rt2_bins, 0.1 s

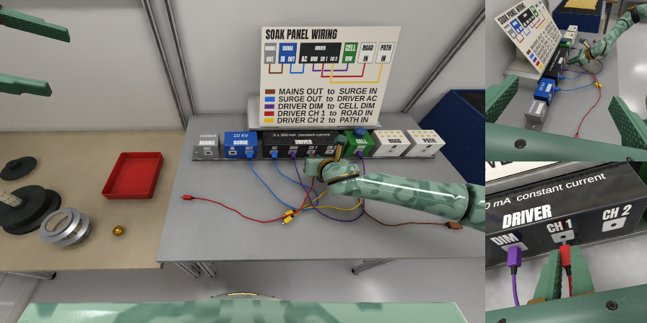R 534 -242 54, 80 -3 -60, -2 -100 2, 12. L 421 287 432, 23 -89 -39, -96 -16 -22, 110. Base. Head 0 52. Camera 123 0 564, 62 0 -79, 0 -100 0

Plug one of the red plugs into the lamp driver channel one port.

0 130 128 128 128 128 128 255 128 128 128 128 128 128 0 128 128 128 128 128
